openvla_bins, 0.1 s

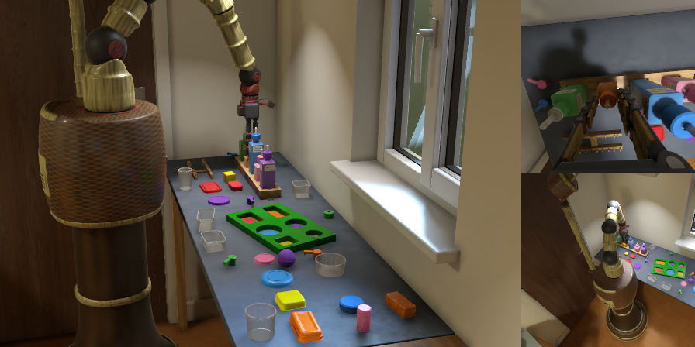R -38 -100 2664, 0 95 32, 20 31 -93, 40. Camera 1633, 0 -95 -32

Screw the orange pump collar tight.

128 128 127 128 126 128 51
